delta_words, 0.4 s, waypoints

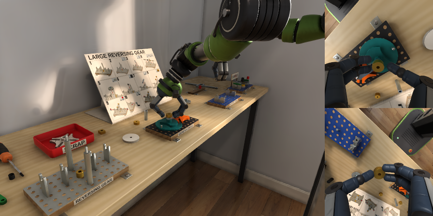R 260 224 979, 0 100 0, 12 0 -99, 16, tips 0 -18 129, 12 15 130, -12 16 131. L 33 321 763, 1 100 0, -99 1 -15, 31, tips 0 25 129, 12 -23 131, -12 -22 130. Base. Camera 1177, 1 35 94, 100 -2 0

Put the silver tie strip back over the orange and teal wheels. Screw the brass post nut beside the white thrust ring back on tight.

R right 0 close 15t500504498i500497498m500495497 L right 1 up 1 away 2 tipnear 1 ccw 65 open 3t500501500i500499500m500498500 B500500500
